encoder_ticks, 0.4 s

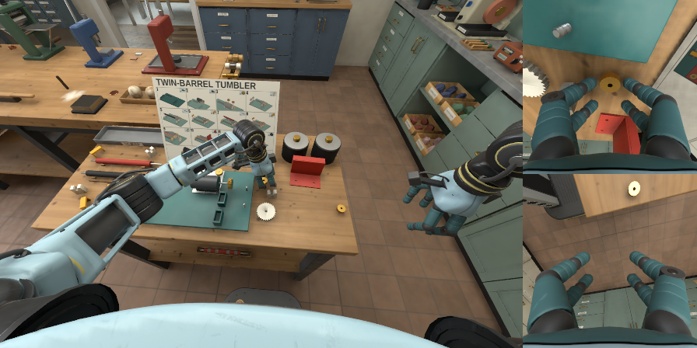R joints 94 95 -90 134 -88 93 -129, 331 -343 175, 0 0 -100, 98 -21 0, 52, tips 19 -34 131, 19 34 131, -19 34 131, -19 -34 131. L joints 52 17 -62 80 -121 82 60, 506 9 21, 4 -26 -96, 99 15 0, 34, tips 19 25 131, 19 -25 131, -19 -25 131, -19 25 131. Torso joints 772. Base. Camera 126 4 582, 58 5 -81, 8 -100 0
3118,3128,1020,3573,1049,3103,580,52,19,-34,131,19,34,131,-19,34,131,-19,-34,131,2636,2243,1339,2956,672,2981,2735,34,19,25,131,19,-25,131,-19,-25,131,-19,25,131,772,0,0,2048

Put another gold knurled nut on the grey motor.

3118,3128,1020,3573,1049,3103,580,52,19,-34,130,19,34,131,-19,34,131,-19,-34,131,2636,2243,1339,2957,672,2981,2735,21,19,18,131,19,-17,131,-19,-19,131,-19,19,131,772,0,0,2048
